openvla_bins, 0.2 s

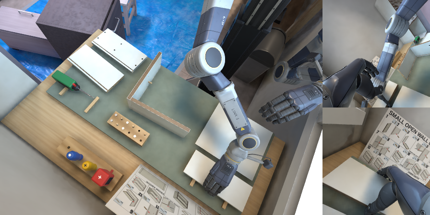R 233 295 749, -4 51 86, -55 71 -44, 96, tips 14 -13 122, 21 106 124, 4 105 125, -12 105 121, -28 100 104. L 341 11 594, -53 50 68, 76 -7 65, 33, tips 15 -23 124, 21 -71 125, 4 -71 125, -13 -71 122, -27 -74 109. Base. Camera 840, 7 -35 -93

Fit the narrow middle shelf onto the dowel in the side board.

128 127 126 128 128 128 235 128 128 128 128 128 128 128 128 128 128 128 128 128 128 128 128 128 128 128 128 128 89 128 128 128 128 128 128 128 128 128 128 128 128 128 128 128 128 128 128
